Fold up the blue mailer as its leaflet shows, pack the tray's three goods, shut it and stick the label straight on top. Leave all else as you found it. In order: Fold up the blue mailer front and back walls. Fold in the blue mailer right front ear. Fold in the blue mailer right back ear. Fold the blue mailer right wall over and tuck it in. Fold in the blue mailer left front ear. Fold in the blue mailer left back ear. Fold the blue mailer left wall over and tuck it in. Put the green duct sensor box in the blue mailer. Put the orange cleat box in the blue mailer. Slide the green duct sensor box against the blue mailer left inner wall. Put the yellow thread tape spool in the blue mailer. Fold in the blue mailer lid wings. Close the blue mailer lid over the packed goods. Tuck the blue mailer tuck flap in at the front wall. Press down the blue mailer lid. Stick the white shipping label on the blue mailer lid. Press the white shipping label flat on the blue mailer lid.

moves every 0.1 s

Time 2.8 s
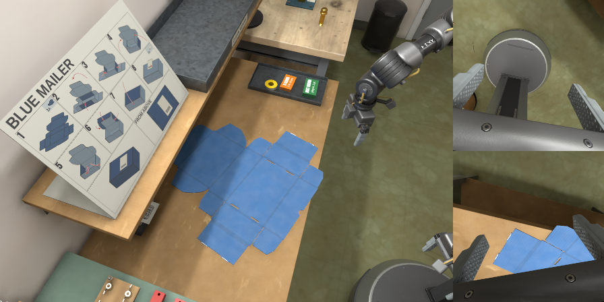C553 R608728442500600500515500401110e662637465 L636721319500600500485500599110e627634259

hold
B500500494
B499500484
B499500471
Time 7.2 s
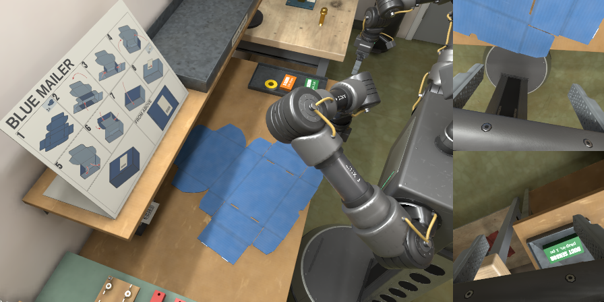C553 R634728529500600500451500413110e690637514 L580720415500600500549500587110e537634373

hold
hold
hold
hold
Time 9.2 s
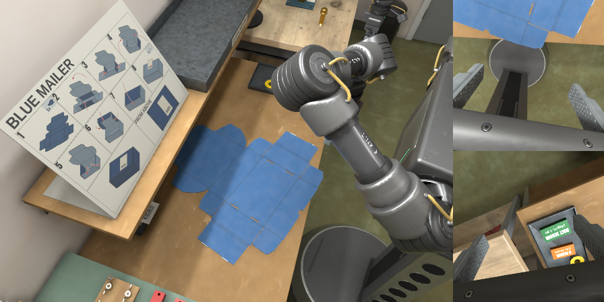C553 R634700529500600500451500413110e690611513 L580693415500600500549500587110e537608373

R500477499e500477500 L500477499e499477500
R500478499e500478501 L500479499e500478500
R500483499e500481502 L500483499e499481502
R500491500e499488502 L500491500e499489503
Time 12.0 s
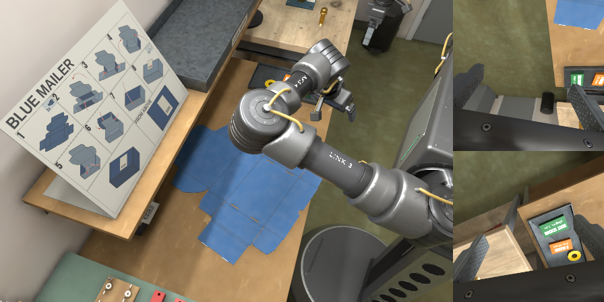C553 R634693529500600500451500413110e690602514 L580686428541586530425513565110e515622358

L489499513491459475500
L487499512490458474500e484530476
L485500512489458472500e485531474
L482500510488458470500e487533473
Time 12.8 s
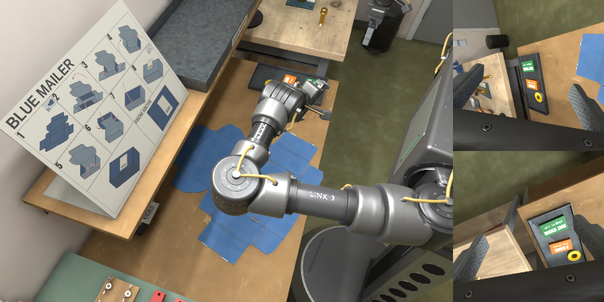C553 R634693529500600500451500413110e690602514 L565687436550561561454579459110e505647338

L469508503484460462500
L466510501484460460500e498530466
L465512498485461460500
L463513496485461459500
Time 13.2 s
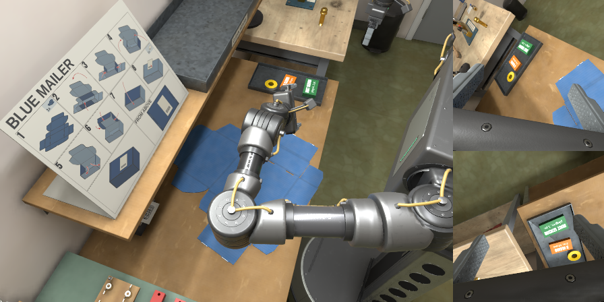C553 R634693529500600500451500413110e690602513 L552691436543550575526573436110e504659326

L463514493486463459500e505528468
L462517491487463458500e506523466
L462519488488465459500
L462521485489466459500
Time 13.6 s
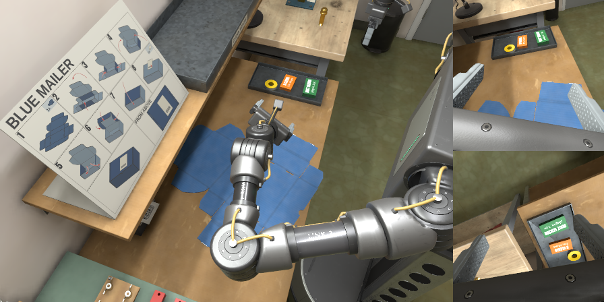C553 R634693529500600500451500413110e690602514 L537698432530543585585530456110e507669313

L462521482490467460500
L463522480491468460500e510516468
L465522479493468461500e511513469
L466522477494469463500e512513470
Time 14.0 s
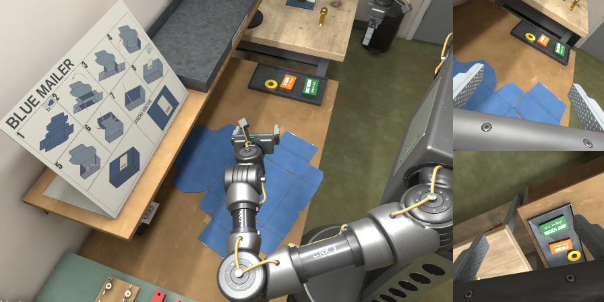C553 R634693529500600500451500413110e690602514 L524705426516541590598482491110e511676300

L468523475495471464500e512511471
L470522474497472466500e512509473
L472521474498473468500e512507475
L474521474499475470500e512506476
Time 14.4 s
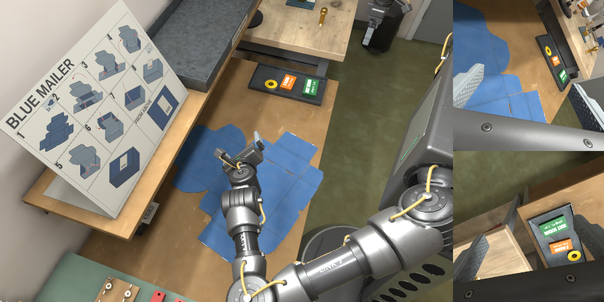C553 R634692529500600500451500413110e690602514 L511715414498542591571436531110e516680290

L476520474499476473500
L478518474500478475500
L481516475501479477500
L482516476501480479500
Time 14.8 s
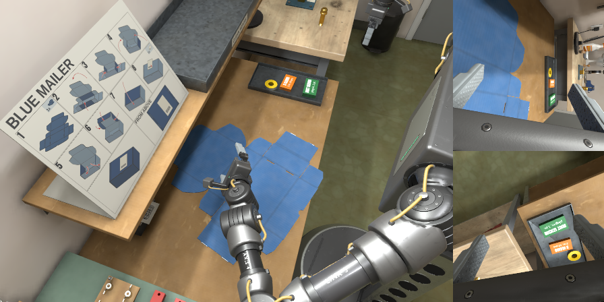C553 R634693529500600500451500413110e690602514 L503722404486544588533418547110e520682281

L485514478501482481500
L487512480501485484500
L489511482501487486500
L490510484501488488500
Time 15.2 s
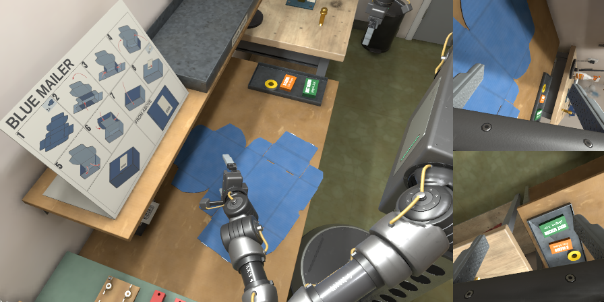C553 R634693529500600500451500413110e690602514 L498727397479547586508413549110e523682276

L492507487502490490500e504498492
L494505489501492493500e503498494
L496504492501495495500e502497495
L498502495500497497500
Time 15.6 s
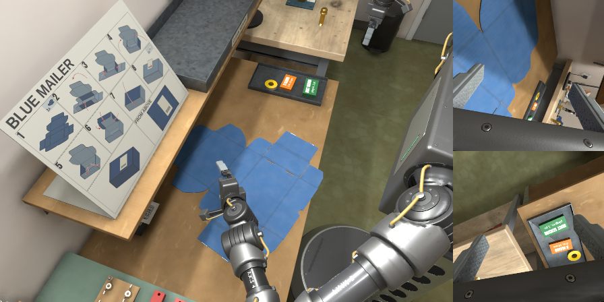C553 R634693529500600500451500413110e690602514 L495729393474548584492412548110e525682273

L499501498
hold
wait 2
R500501499
R500503498499498501500
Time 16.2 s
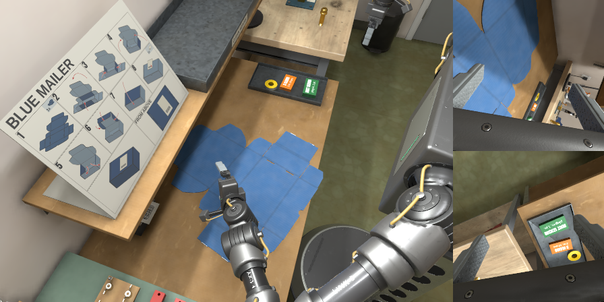C553 R634693529500600500451500413110e690602514 L495729392474548583491413548110e525681273

R499507497498495502500
R499512496496492503500
R498518493495490503500e503511505
R497523490494487505500e504514506
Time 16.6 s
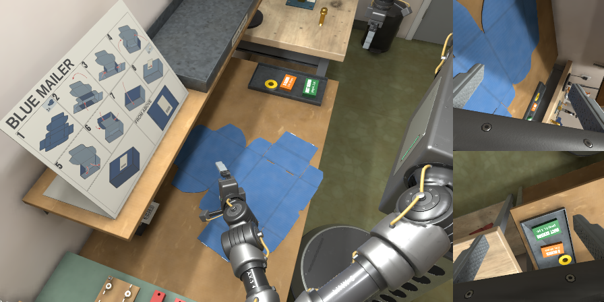C553 R633696528497600496458495409110e692605515 L495729392474548584491413548110e525681273

R496527487493485506500e506518507
R495530484492482509500e509524508
R495533481492480510500e510527509
R493535477492478513500e510530509
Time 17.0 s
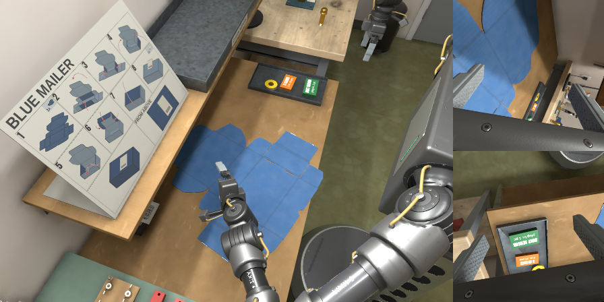C553 R632707522490598485479483404110e694614518 L495729392474548583491413548110e525681273

R492538473492476515500e511534509 L500500500
R490539469492475517500e512537508
R489539464492475520500e512542507
R488539459493475523500e512543505
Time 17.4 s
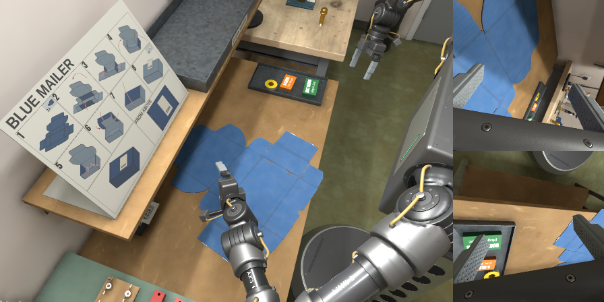C553 R628722511478593469516472405110e698628522 L495729392474548584491413548110e525681273

R487536456495475525500e512544503
R485534453496476528500
R483531449497477530500
R482527446499479532500
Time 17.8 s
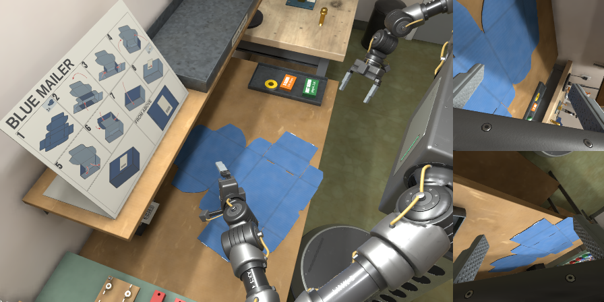C553 R622738491459576450559481422110e703648522 L495729392474548583491413548110e525681273

R482523446501482533500
R482519443503484535500e508552490
R481514444505487535500e508551487
R481509445507490535500e505551484
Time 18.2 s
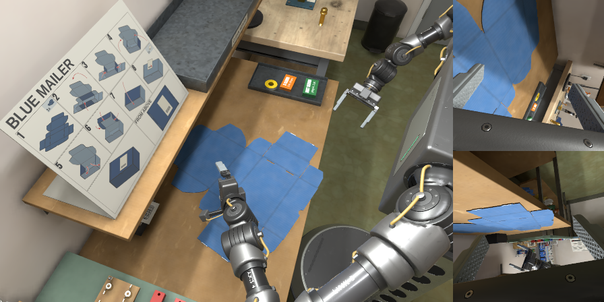C553 R615746469441554440577515438110e706668519 L495729392474548583491413548110e525681273

R481506444509493535500e505553480
R482502447510497534500e504550478
R483498450511500532500e503548476
R484495452513502530500e502547473
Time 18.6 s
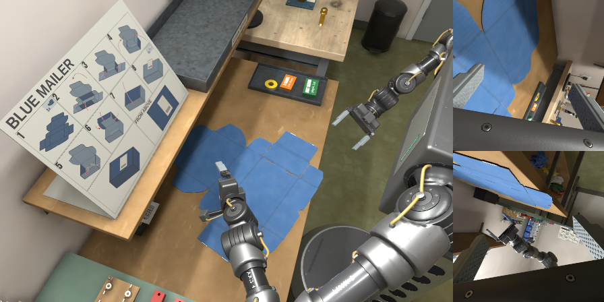C553 R608747448425530442564556447110e707688510 L495729392474548583491413548110e525681273

R485493454514504528500e501545471
R486491458515506525500e499542469
R488490462515508522500e498539469
R489490464516509519500e498537468
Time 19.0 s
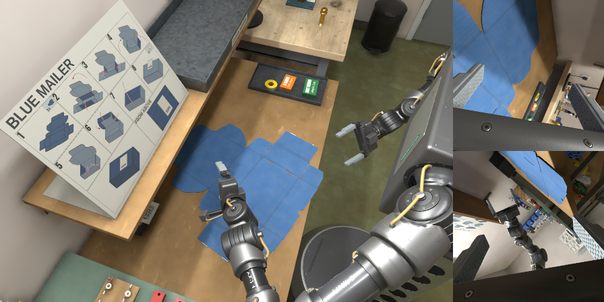C553 R602744431413512452535583457110e707705499 L495729392474548583491413548110e525681273

R491489467516509516500e497534468
R492489470515509514500e496530468
R494490473514509511500e496526469
R495490476514509509500e495523471
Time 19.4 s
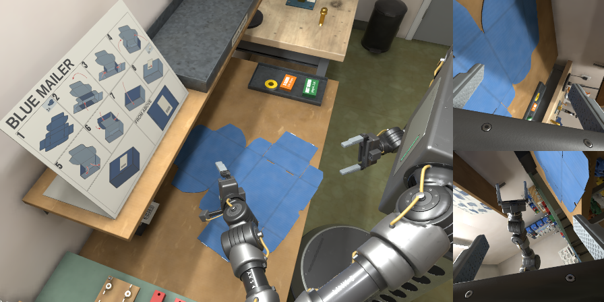C553 R599740419407503465513595472110e706717486 L495729392474548583491413548110e525681273

R496491478513508507500e495521472
R496492480512507506500e495519474
R497493483511506504500e496516476
R498493486510506503500e496513479
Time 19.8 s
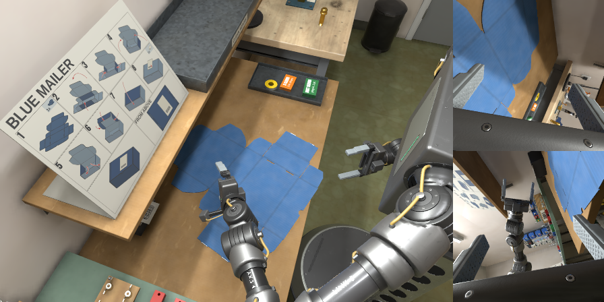C553 R598737412404500473504599486110e704725476 L495729392474548584491413548110e525681273

R498494488509505502500e496510482
R499495489507504502500e496509485
R499496492505503501500e497507488
R500498495503502501500e498505492
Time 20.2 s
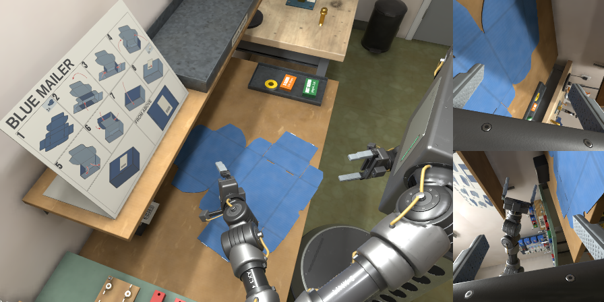C553 R597734407402500480500600498110e703729470 L495729392474548584491413548110e525681273

R500498497502501500500
hold
hold
hold
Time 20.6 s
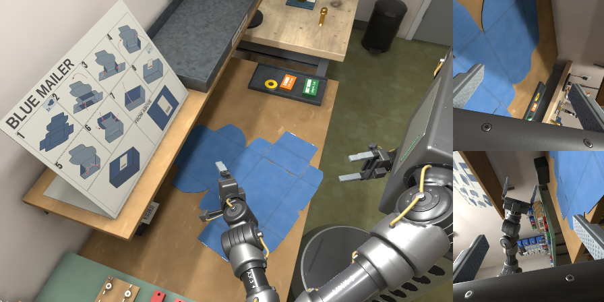C553 R597734406402500481500600500110e703729469 L495729392474548584491413548110e525681273

R500509500500500500491 L487504508500499499500
R500518500500500500477 L472508517500498499500
R499526500 L459512526499498498500
R499529501500500500464 L453514529498498498495
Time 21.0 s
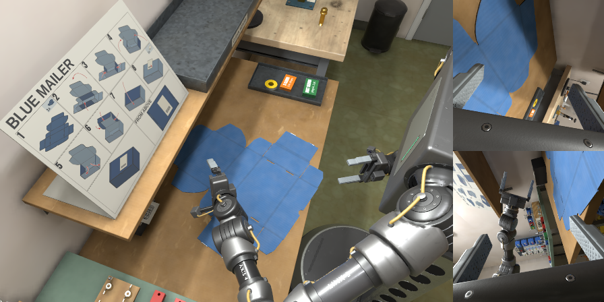C553 R597740406402500481500600500095e702730468 L486732397473549583489413548110e522684280

R500532500 L450515531498497498500e482507546
R500532500500500500480 L450515531499497498490e484505548
R500532500 L450514531499497498500
R500532500500500500486 L450514530498497499500
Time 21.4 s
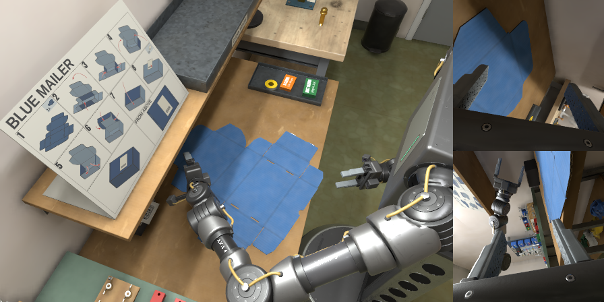C553 R597752406402500481500600500060e701731466 L466738409472551581485414549100e515687299

R500533500 L449515531498497499500
R500531500500500500493 L451515530498497498500
R501526500 L460512525
R500519500 L471509518499498499500
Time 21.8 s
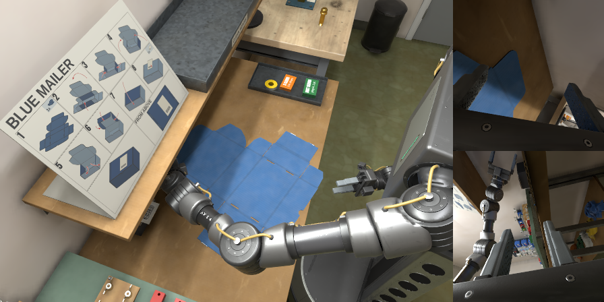C553 R597763406402499481499600500040e699733463 L449743420471553579481415550100e512687324

R501510500 L484504509
L493501503
hold
R500500499
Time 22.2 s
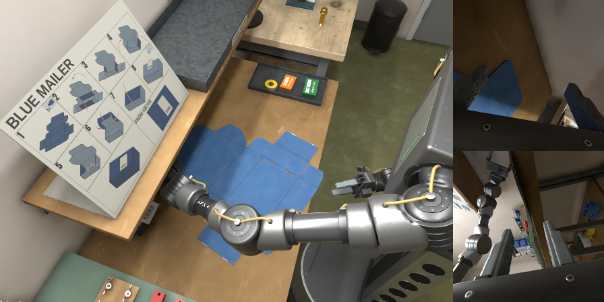C553 R597767406402499481500600500040e698733462 L444745423470554579480416550100e512686332

hold
L500504500
L500510500
L500516500
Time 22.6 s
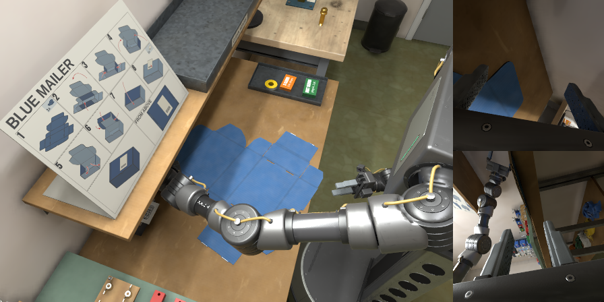C553 R597767406402500481500600500040e698733462 L443746423470554579480416550100e512687333

L500520500
L501520500
L501517500
L505512500
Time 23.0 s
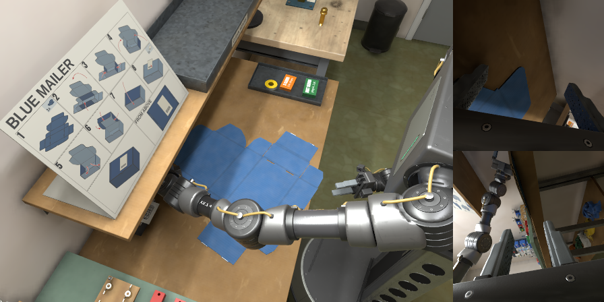C553 R597767406402500481500600500040e698733462 L444754423470554579480416550100e514690338

L511506500
R500500500 L518502500e499505475
L523502500
L524502501
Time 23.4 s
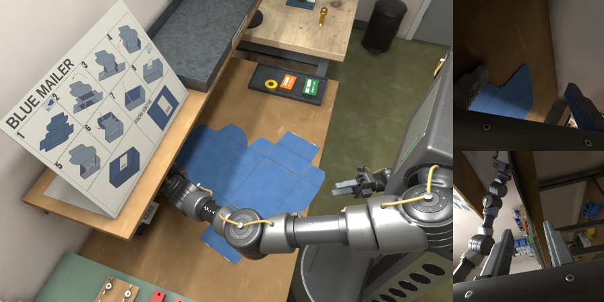C553 R597767406402500481500600500040e698734462 L449754423469554579481416550100e514692330

L523502501
L516496501
L504484500
L495477500
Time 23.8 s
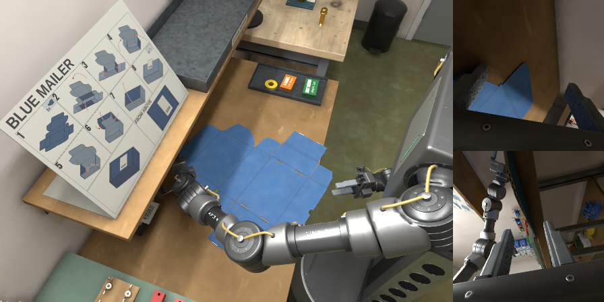C553 R597767406402500481500600500040e698734462 L455754423470554579480416550100e514693324

L493480500500500500500
L497490500
L499496500
hold
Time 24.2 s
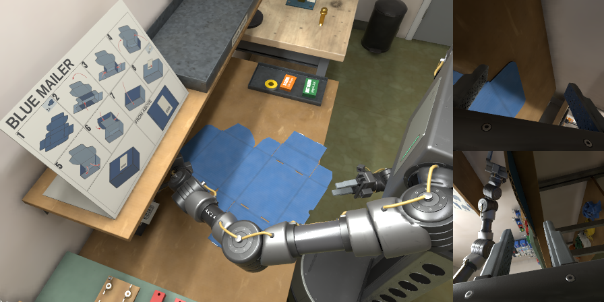C553 R597767406402500481500600500040e698734462 L453747423470554579480416550100e513690323

hold
hold
R494500499 L507499494503504500500
R488500498500500500493 L513499488506508501500
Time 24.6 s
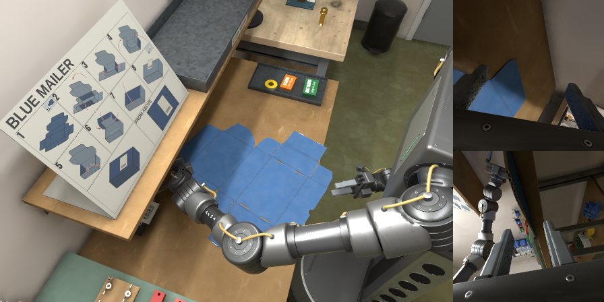C553 R596767406402500481500600500040e698734462 L454747422472552581482415549100e513690322

R481500497 L519499481509512501500
R478500495500500500489 L522497478511515501500
R477500495e481507497 L524497476511516501500
R477500496500500500495 L525498476511517501500
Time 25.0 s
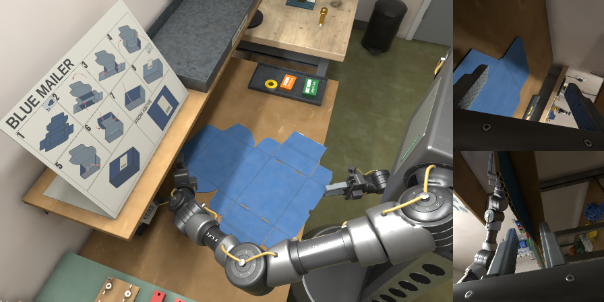C553 R588767404402499481499600500029e692736460 L462746415486542590491409541100e515693311

R478500496 L524498477511516501500
R479500496500500500476 L524498476512516501500
R486500497 L522498478511515501500
L520498480510514500500
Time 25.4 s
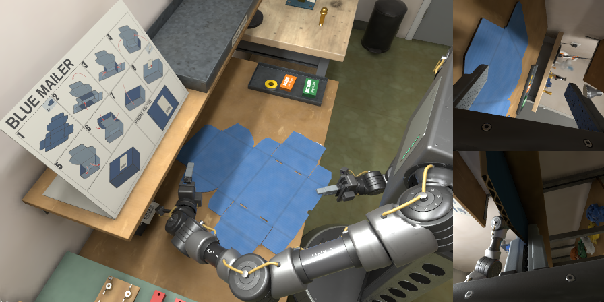C553 R581767403402499481499600500003e686739458 L471745406505527596500404528100e517695305

R499501500500500499500 L516498485507510500500
L511499490505507500500
L505500495
hold
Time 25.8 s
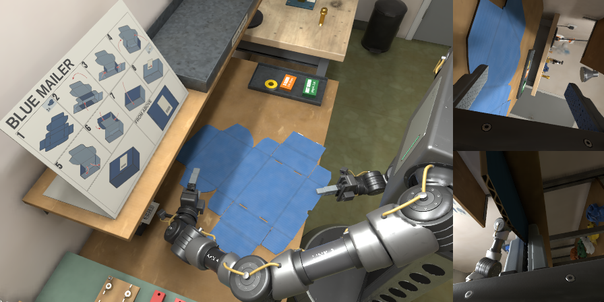C553 R580767402402499481499600500003e686739458 L476745401515520597503402520100e518695304

hold
hold
R504501509500498500500 L501502502
R507501517500496500500 L501505503
R511501526500495500500 L501507504
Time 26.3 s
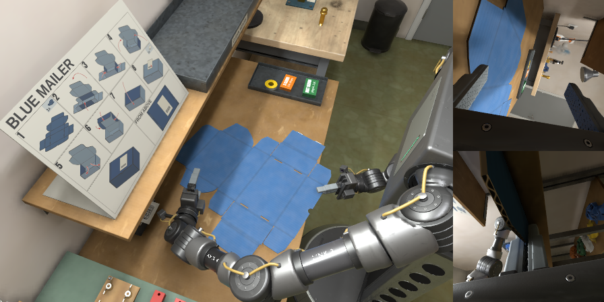C553 R581767405402499478499600500003e687737462 L476746401515520597502402520100e518696305

R513501530500494499500 L501508505
R514501533500494500500 L502509505
R514500533500494500500 L502509504
R512499530499495500500 L501508503
